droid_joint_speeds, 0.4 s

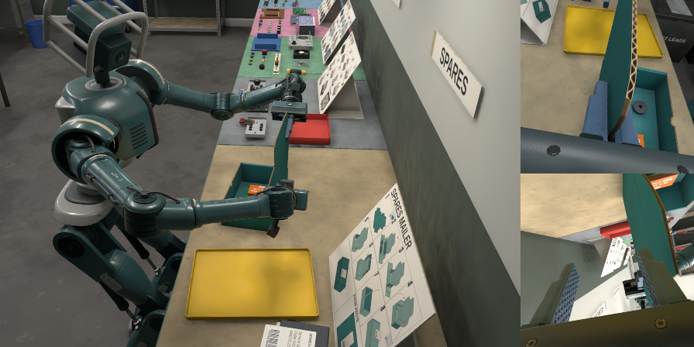R joints 89 50 -95 73 -28 61 -80, 570 -172 190, 11 88 -47, -99 12 1, 60. L joints 61 24 -31 71 -76 92 -61, 546 84 229, -11 -88 -47, -99 13 -2, 3. Torso joints 350. Base. Camera 576 -1247 944, -7 84 -54, 100 8 0

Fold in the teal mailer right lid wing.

[0.00, 0.06, 0.00, 0.14, -0.02, -0.07, 0.04, 0.46, 0.02, -0.03, -0.02, -0.10, 0.00, 0.02, -0.02, 1.00, 0.000, 0.000, 0.000, 0.000]
